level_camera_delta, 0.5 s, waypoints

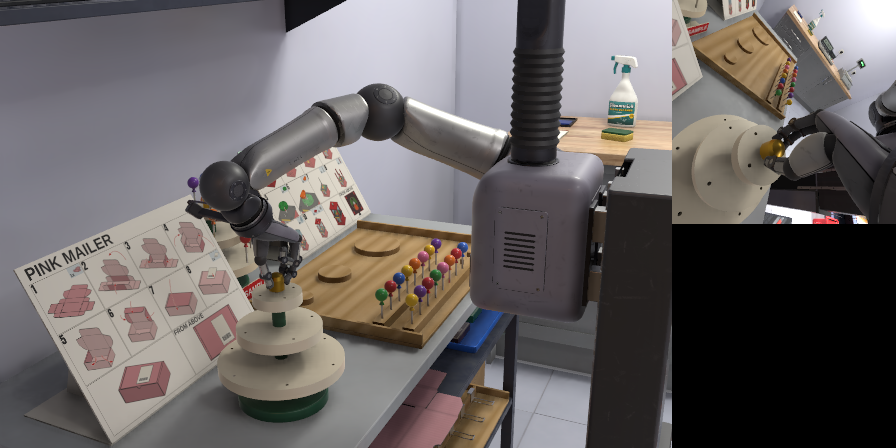R -107 461 1098, 0 100 0, 70 0 71, 16, tips 13 22 104, 21 52 105, 5 50 105, -9 37 47. Base. Camera 676, -1 32 95, 100 3 0

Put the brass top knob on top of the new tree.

R496503501500467500506t499496500i500503500m500504500r500500500 B500500500
